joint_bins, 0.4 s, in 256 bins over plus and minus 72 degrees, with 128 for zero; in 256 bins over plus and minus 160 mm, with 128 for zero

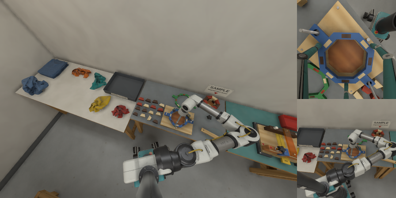R joints 84 91 -94 122 -96 81 136, 330 -380 64, -1 0 -100, 24 97 -1, 175, tips 0 -96 199, 80 46 200, -86 49 198. Torso joints 406. Base. Camera 51 -24 1044, 49 -9 -87, -19 -98 -1

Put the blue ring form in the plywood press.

125 127 126 127 126 124 128 238 128 128 128 129 128 128 128 128 128 128 128 128 128
